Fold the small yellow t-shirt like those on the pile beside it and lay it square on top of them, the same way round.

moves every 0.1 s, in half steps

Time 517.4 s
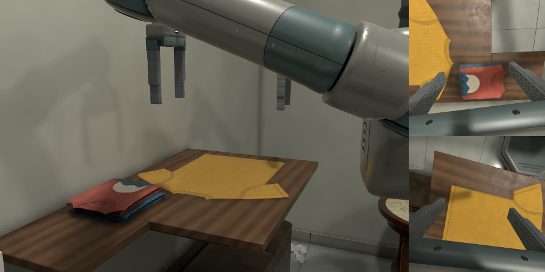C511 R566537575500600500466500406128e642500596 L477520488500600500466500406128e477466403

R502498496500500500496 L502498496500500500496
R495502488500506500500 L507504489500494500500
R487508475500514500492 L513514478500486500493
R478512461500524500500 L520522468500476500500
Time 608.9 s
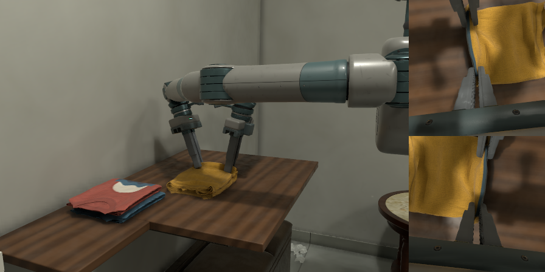C511 R518584551479598502546508588010e571517624 L495584563530592476453492412007e510511502

R501438492 L499438490
R498434488503502497500 L498436488
R497430484 L496432485502500499500
R496428480 L497428484
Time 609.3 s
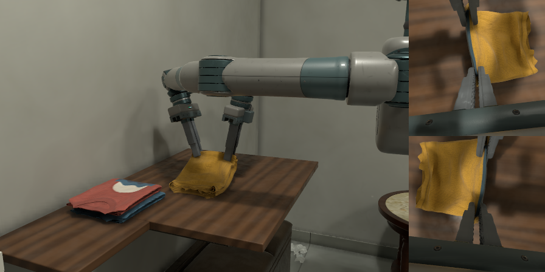C511 R518574549480598503547506588010e570510622 L494574562530593476453493412007e509505500

R495426478503500497500 L495424478504500499500e495454481
R494424474 L494422474e496442477
R493422470504500499500 L493422470504500499500e495442475
R490420469504500499500 L492422468e498448476
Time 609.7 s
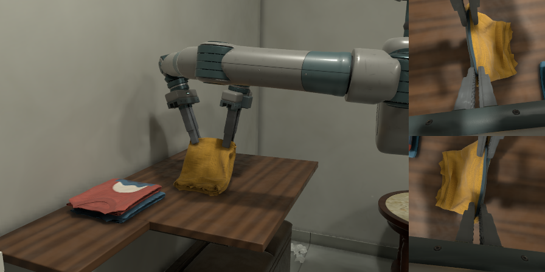C511 R516562545481598505547505588010e567502617 L493562558530593478453495412007e508496495

R493424472504498499500 L493424470503498497500e500446482
R494426477 L494424474e506446482
R496428480502498499500 L494426477503498497500e505450488
R497430481502498499500 L496430480503498497500
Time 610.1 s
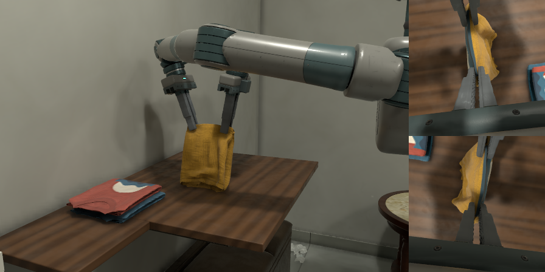C511 R515550541482598507547503588010e565494611 L491550553531593480454497412007e508487490

R499434483502496499500 L497434481e506464492
R498438486503496500500 L499438483502496499500e509458495
R500442487503498500500 L498442486502496499500e510460497
R501446489502498499500e502450477 L500446487
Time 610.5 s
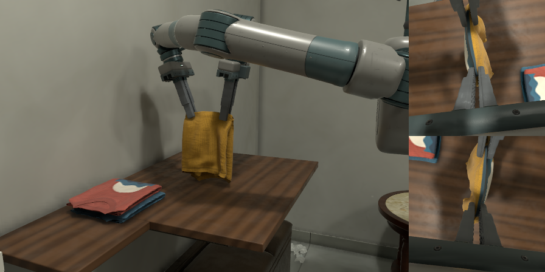C511 R514540538482598508545501589010e565487607 L490540550533593482455498411007e509479487

R502450490502498499500e507440481 L501450489503498500500
R501454492502498499500e508446485 L501454489502498499500
R502466496e505464488 L501466492
hold
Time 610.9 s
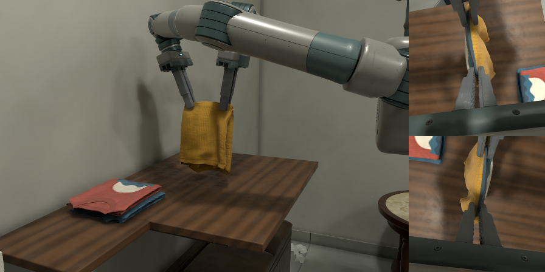C511 R514532537483598509544500590010e566478605 L490532548533593483456500410007e510475486

L503494500
hold
hold
hold
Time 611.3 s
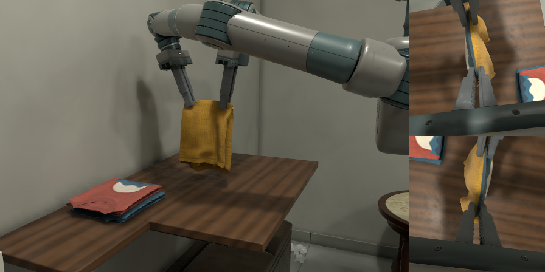C511 R514532537483598508544500590010e566478604 L490532549534593483456500410007e510475486

hold
hold
R504498502 L504498502
hold
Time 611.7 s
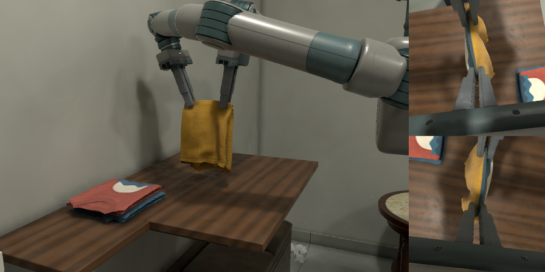C511 R514532537483598508544500590010e566478604 L490532548534593483456500410007e510475486

hold
hold
hold
hold
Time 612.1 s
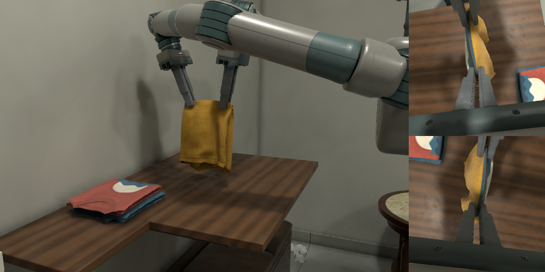C511 R514532537483598508544500590010e566478605 L490532549534593483456500410007e510475486

hold
hold
R508494509502490499500 L503494500503490500500
R510490518502480499500 L504492499503480500500
R512488524502472499500 L503488497503470497500
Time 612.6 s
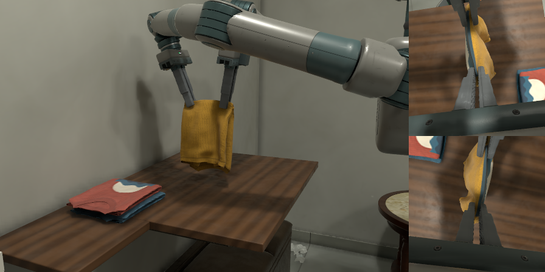C511 R514531538483598508540499592010e566477606 L490531549534593485460500408007e510475485

R513488525502468499500 L506488498503468497500
R513488525502468496500 L503488497503468497500
R512488527502466496500 L505488496503468497500
R512488527502468496500 L505488496503466497500
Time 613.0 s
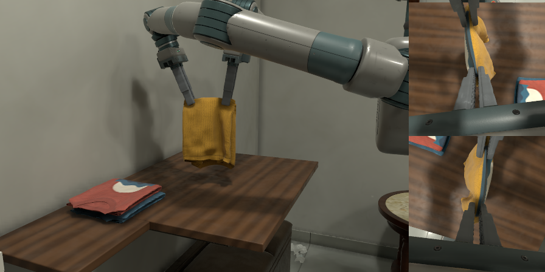C511 R516530542483598506523498597009e568478610 L490530548538592493477502403007e509475480

R512490527503466497500 L505490496503466497500
R512490527503466497500 L506490498503466497500
R511490525503466497500 L506490498503466497500e495496473
R509490526503466497500 L507490496503466497500e497494466
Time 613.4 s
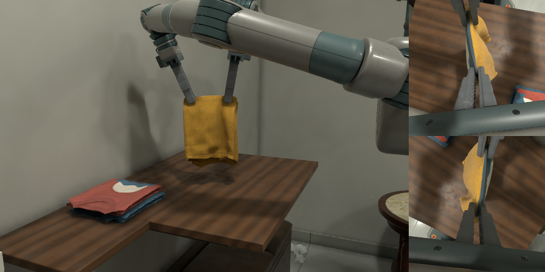C511 R517528546484599504504496600009e570478615 L490529548539592502496504400007e508475473

R507492528503466497500 L508490494503466497500
R507492528503466497500 L509490492503466497500
R506492526503466497500 L510490494503464497500
R505490527503464497500 L512490493503464497500
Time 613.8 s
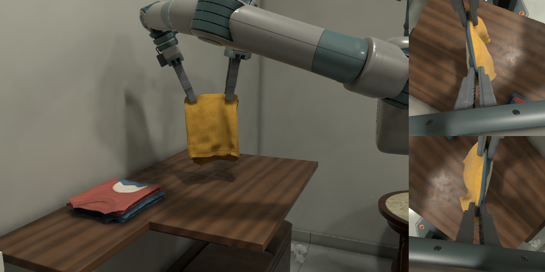C511 R518527550484599503485494599009e572479619 L491527547540591511515505401007e508473466

R505490527503464497500 L513490494503464497500
R503488526502464499500 L515488496504464499500
R502488527502464499500 L515488496504464499500
R502488527504462499500e515492521 L516488497504462499500
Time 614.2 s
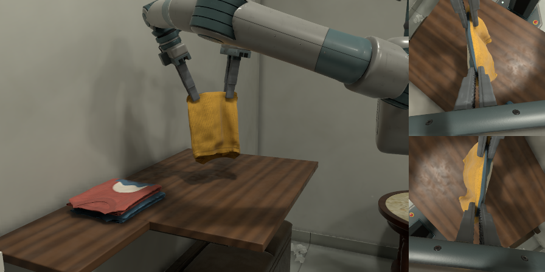C511 R518526555485599501465494593009e574480622 L493526545537591521535507406007e508472457

R502488527504462499500e518480519 L517488496504462499500
R502488527504462499500e518480519 L519488497504462499500
R500488528504462499500 L520488496504462499500
R499488527503462500500 L519488497504460499500e513486453
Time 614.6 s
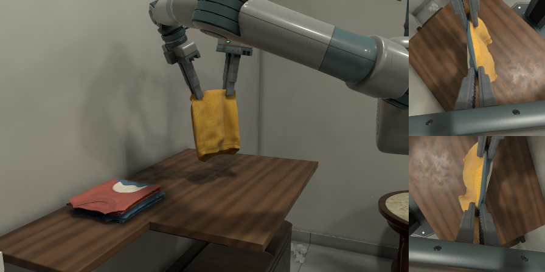C511 R517524559485599500446492584009e577477625 L495524545532590530554509416007e510470447

R497492528503460500500 L519490497504460499500e514484452
R495494528503460500500 L516492497504460499500e514486454
R492496528506460501500 L516494500506460501500e514488457
R487496529506460501500 L514498501506460501500e515488462
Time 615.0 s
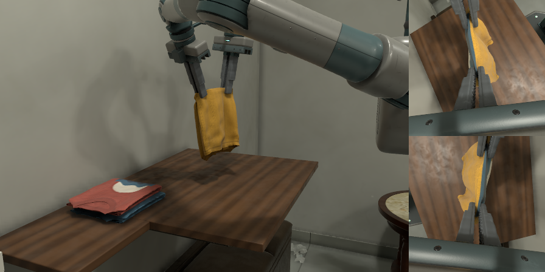C511 R516523563485599499429490569009e578478628 L498523544524589539571511431007e512468439

R485498528506460501500 L514498504506460501500
R483498530504460502500 L512498505506460501500
R480498529504460502500 L511496507506460501500
R478498526504460502500 L512496505503460500500
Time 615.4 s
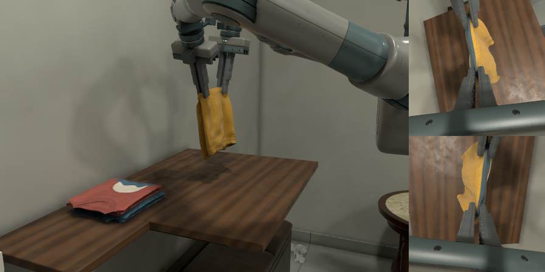C511 R513523568485599498415488551008e578480629 L499524545515588546585513449007e515465433

R477498522504460502500 L512496505503458500500
R476498515504460502500 L512498505504460502500
R475498513504460502500 L511498504504460502500
R475498511503460503500 L511498504504460502500e520462493
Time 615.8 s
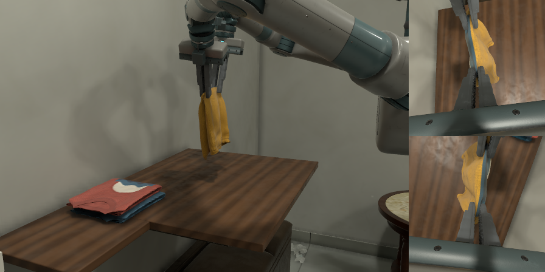C511 R509523571485599497406487530008e578481629 L501524546503587550594514470007e518461429

R474498509503460503500 L511496504503460503500
R474498509504460505500 L511496504503460503500
R474498509504460505500 L511498504503460503500
R475498508504460505500 L510498502503460503500
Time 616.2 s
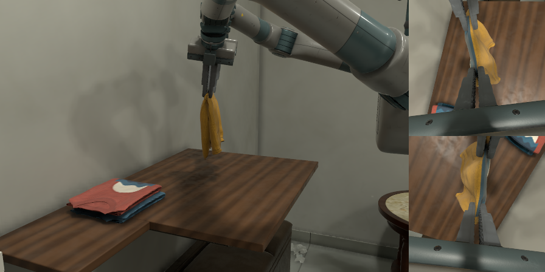C511 R504523572484599495402485508008e577482628 L502523546491586550598516492007e522453429

R474498506503460503500 L510498502503460503500
R475498505503462503500 L509496505503460503500e516464523
R475498505503462503500 L511498507503460503500e509474526
R475498505501462504500 L511498509503462503500e508476532
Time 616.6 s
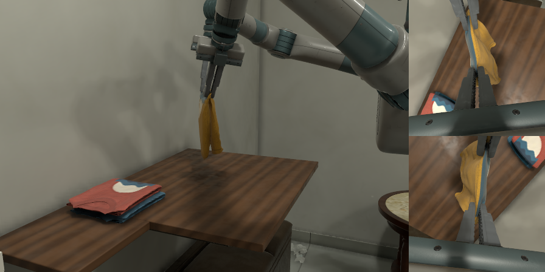C511 R499523573484599493402483486008e575483626 L503524547478585548598517514007e526447432

R476498502501462504500 L511498509501462504500e511468541
R476498502501464504500 L509498511501462504500e514462548
R476498499502464506500 L510496512501462504500e515460552
R479498499502464506500 L510496512501464504500e516462557
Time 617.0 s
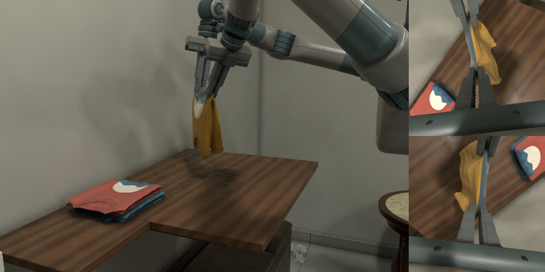C511 R495523573484598490408482466008e574484624 L504524548467584543592519534007e528441438

R477498498502464506500 L510498512501464504500e516464560
R479498497503464503500 L509498514501464504500e516466562
R479498497503466503500 L507498512503464503500e516468562
R481498495501466504500 L506498513501464504500
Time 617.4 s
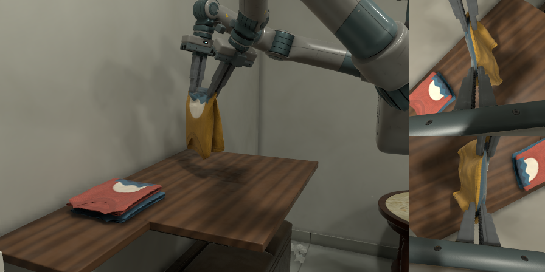C511 R491523573484598488417480448008e572484621 L505523551457583536583521552006e531435448

R482498497501466504500 L506498513501466504500
R483498496499466506500 L504498515500466503500
R483498496500466503500 L504496515500466503500
R484498493500468503500 L504498515500466503500
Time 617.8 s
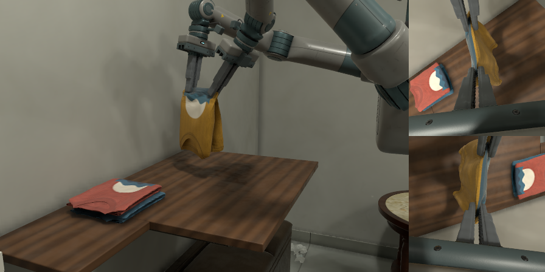C511 R487523572484598485429478433008e570485618 L505524553450582527571521567006e534431458

R484498493500468503500 L504498515499468506500
R485498492499468506500 L506498516499468506500
R485498492499468506500 L506496516498468504500e522486573
R485498492501468504500 L504496517500468503500e522488573
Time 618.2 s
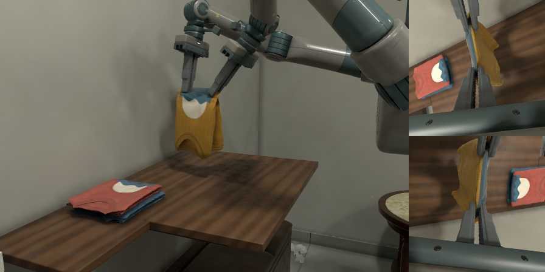C511 R484523571486597482443477421008e568485615 L506524555444581517557523579006e537428470

R486496493500470503500 L503496516500468503500e521492569
R491496492500478503500 L503498510
L502498506500488503500
R500498497
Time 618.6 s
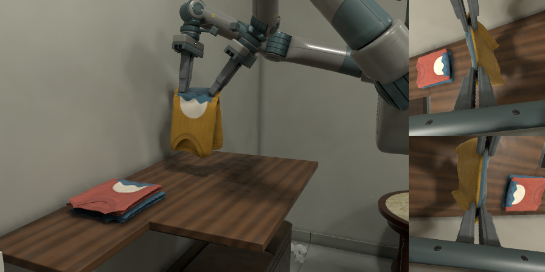C511 R482523570487597480454476414008e567485611 L506523557441580509546524586006e541426478

L503498500
hold
hold
hold
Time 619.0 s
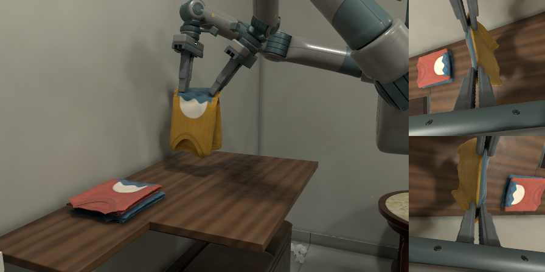C511 R482523570487597480455476414008e567485611 L506523558441580509545524586006e541426478

hold
hold
hold
hold
hold
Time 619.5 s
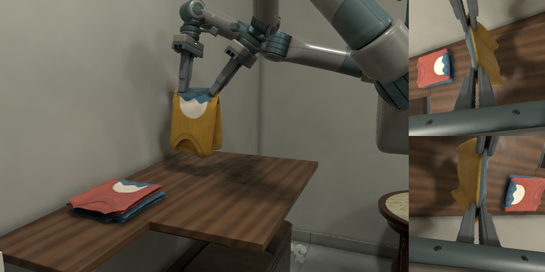C511 R482523570487597480455476414008e567485611 L506524558441580509545524586006e541426478

hold
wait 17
B500505500
B501514500
B501524500
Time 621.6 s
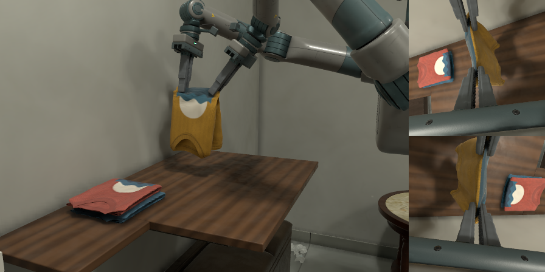C511 R481523569487597479455475414008e566485609 L505523557440580508545525586006e540426476

B501533500
B501541501
B502549501
B503555500
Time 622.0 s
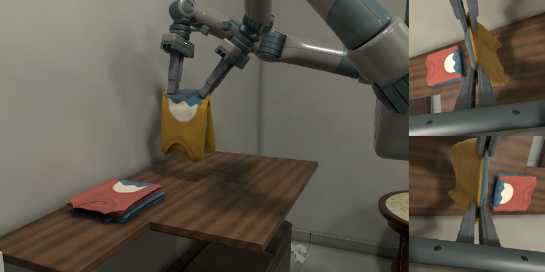C511 R473523553487597479455476414008e557485594 L497523541440580508545525586006e532426461

B503560500
B503565500
B502569501
B503571501
